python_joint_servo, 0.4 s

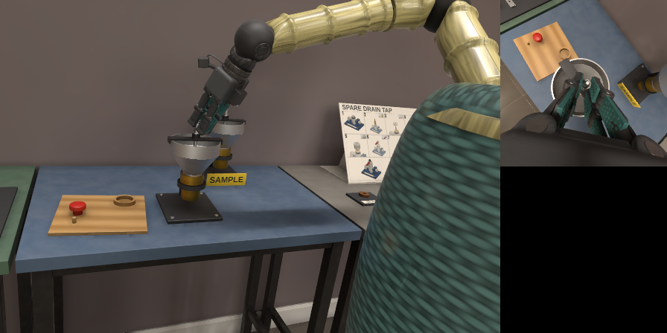R joints 135 30 60 117 96 55 63, 699 7 1018, 46 17 -87, 34 -94 0, 14. Torso joints 490. Camera -60 537 1215, 70 -65 -30, -64 -75 13
arm.servo_j([2.360, 0.530, 1.041, 2.046, 1.672, 0.953, 1.107])
arm.gripper.move(0.014)
torso.move(0.490)

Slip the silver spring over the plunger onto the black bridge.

arm.servo_j([2.359, 0.531, 1.040, 2.047, 1.671, 0.952, 1.108])
arm.gripper.move(0.036)
